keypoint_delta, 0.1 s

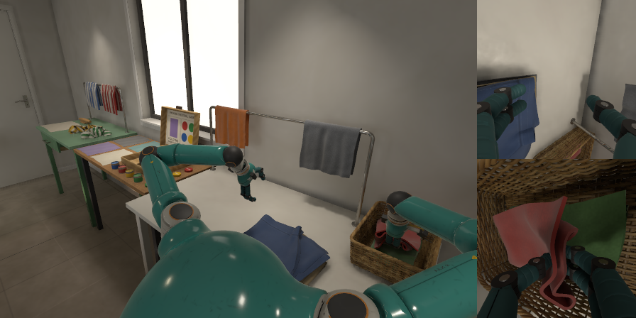R 557 605 758, 33 87 37, -57 50 -66, 2, tips 0 -11 146, 12 8 147, -12 6 147. L 75 493 946, 41 77 49, 50 -64 58, 79, tips 0 49 146, 12 -48 147, -12 -48 147. Base. Camera 695, 0 36 93, 100 0 0

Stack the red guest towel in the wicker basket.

R494511493491507490496501496t500533479i500473485m500473485 L500500500502498503498503497t500500500i500499500m500500500 B500500500
